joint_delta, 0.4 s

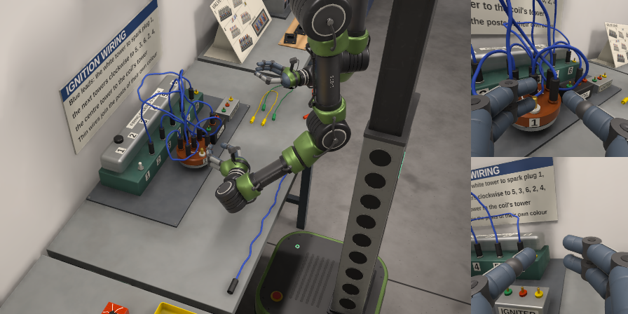R joints 56 -11 64 84 -109 -43, 404 -298 160, 97 20 16, 21 -98 0, 28, tips 0 -23 145, 12 22 146, -12 22 146. L joints 35 -15 74 74 -109 -32, 383 139 144, 77 -63 -7, -63 -78 -2, 27, tips 0 23 146, 12 -22 147, -12 -22 146. Torso joints 824. Base. Camera -203 1421 1420, 28 -68 -68, -93 -38 0

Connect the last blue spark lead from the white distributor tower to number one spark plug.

R506508488498494497501t500500499i500500500m500500500 L490495507504509503500t500500500i500499500m500500500 B500504500
